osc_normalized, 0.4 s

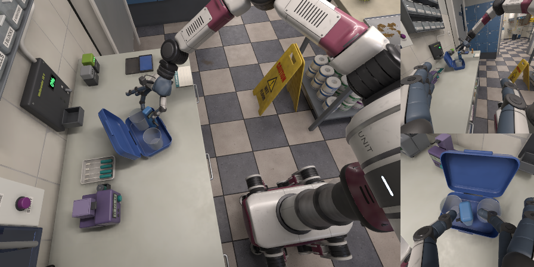R 645 -421 159, 56 45 -69, 62 -78 0, 40, tips 0 -30 145, 23 101 130, 0 28 147, -23 102 130. L 402 173 319, 24 -96 -17, -96 -21 -20, 126, tips 0 76 145, 23 -74 147, 0 -74 147, -23 -74 147. Camera 500 29 818, -5 -44 -90, -99 15 -2

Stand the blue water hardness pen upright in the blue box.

[-0.125, -0.077, 0.242, 0.000, 0.000, 0.000, 0.28, 0.000, -0.024, 0.000, 0.000, 0.000, 0.000, 0.000, 0.021, 0.001, 0.000, 0.000, 0.000, 0.000, 0.000, 0.000, 0.000, 0.000, 0.000, -1.00, 0.000, 0.000, 0.000, 0.000, 0.000, 0.000, 0.000, 0.000, 0.000, 0.000, 0.000, 0.000]
